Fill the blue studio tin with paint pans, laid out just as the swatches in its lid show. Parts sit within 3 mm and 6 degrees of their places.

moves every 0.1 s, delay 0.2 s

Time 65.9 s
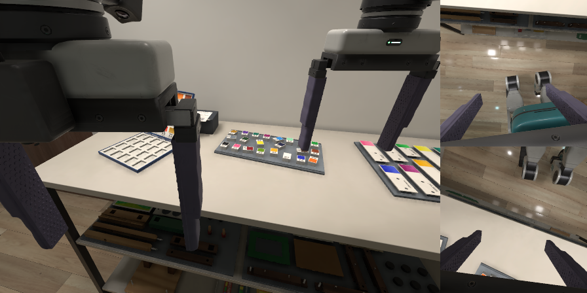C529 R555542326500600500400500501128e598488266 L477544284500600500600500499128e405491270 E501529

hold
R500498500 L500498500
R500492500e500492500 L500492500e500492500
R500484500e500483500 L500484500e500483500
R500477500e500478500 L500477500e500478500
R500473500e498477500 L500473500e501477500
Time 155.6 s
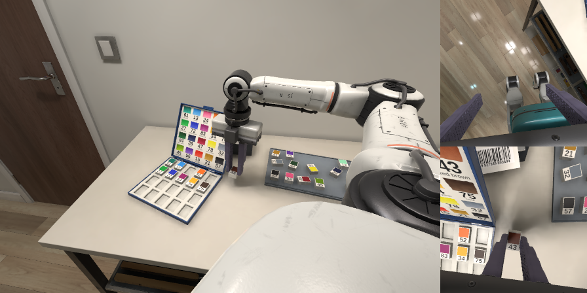C535 R507604369501600500589499455025e575540345 L442542240500600500557500582128e413489173 E445535

R482508505
R493504502
hold
hold
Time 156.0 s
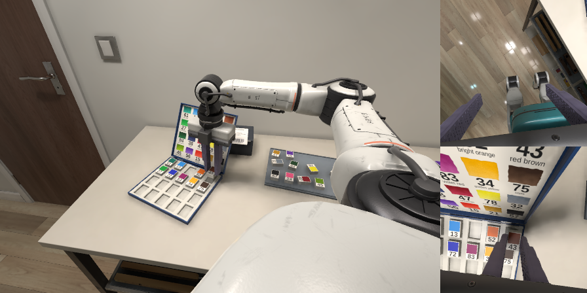C535 R495608372500600500589500454025e566541349 L442542240500600500557500582128e412489173 E445535

hold
R500505500
R499509500
R500511500
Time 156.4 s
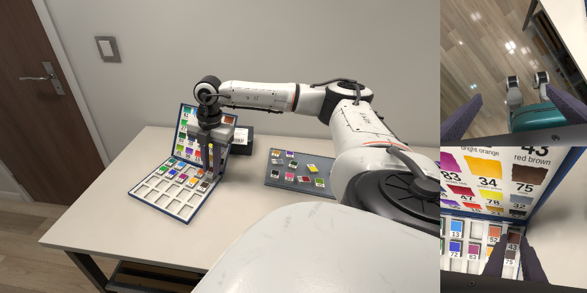C535 R494609372500600500589500454025e566541349 L442542240500600500557500582128e412489173 E445535

R500510500
R500509500
R500507500500501500510
R500504500500501500505
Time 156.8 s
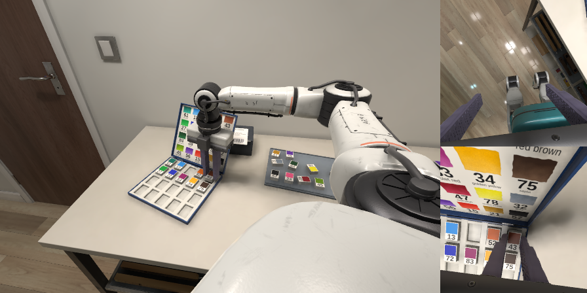C535 R494613372500600500589500454025e566542349 L442542240500600500557500582128e412489173 E445535

R500502501500500500500
hold
R500500500
hold
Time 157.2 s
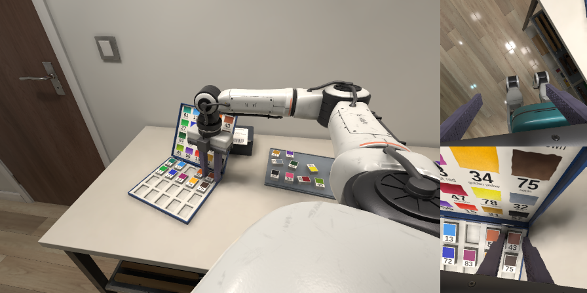C535 R494614372500600500588500453030e566542349 L442542240500600500557500582128e412489173 E445535

hold
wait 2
R501493500
R503485499
R513478498
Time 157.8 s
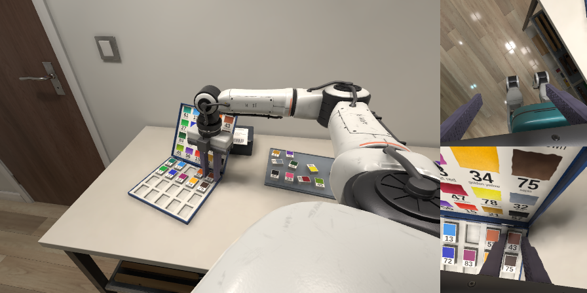C535 R494613372500600500588500453030e566542349 L442542240500600500557500582128e412489173 E445535

R526476496500500500506
R542480496500501500500
R555488497
R561494500499501500500
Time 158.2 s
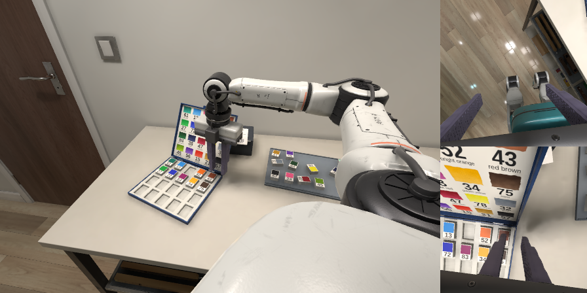C535 R505604370500600501588500453030e576540345 L442542240500600500557500582128e412489173 E445535

R563498503499502500500e543499468
R562500508e537502468
R561501513500501499500e531502470
R561501518500501499500e523500474
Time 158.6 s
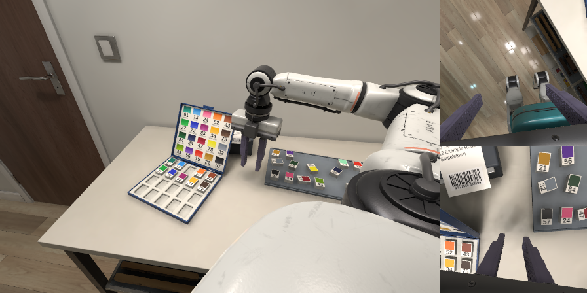C535 R532602372499600500587501451036e595538330 L442541240500600500557500582128e413488173 E445535

R559502522500502499500e516500480
R552505524
R544509523500501499500
R531510517500501499500
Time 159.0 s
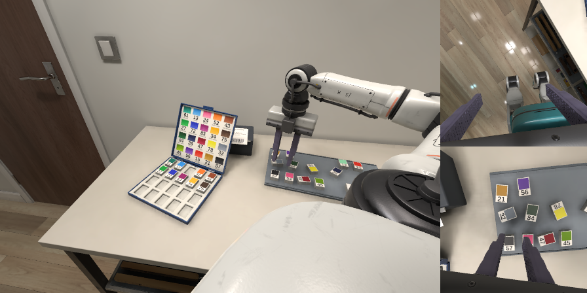C535 R557604381500600500586500449036e603539321 L442542240500600500557500582128e412489173 E445535

R518509511
R507505505
hold
hold
